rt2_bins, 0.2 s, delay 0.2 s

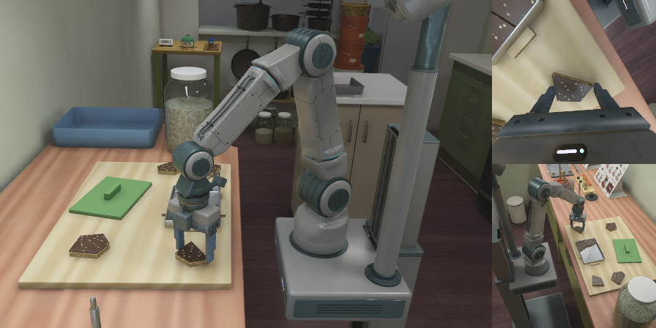R 391 196 47, 0 1 -100, -82 57 1, 76. Base. Camera 320 1038 649, -4 -91 -41, -100 3 3

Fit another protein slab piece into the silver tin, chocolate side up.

0 128 127 141 128 128 130 85 128 128 128
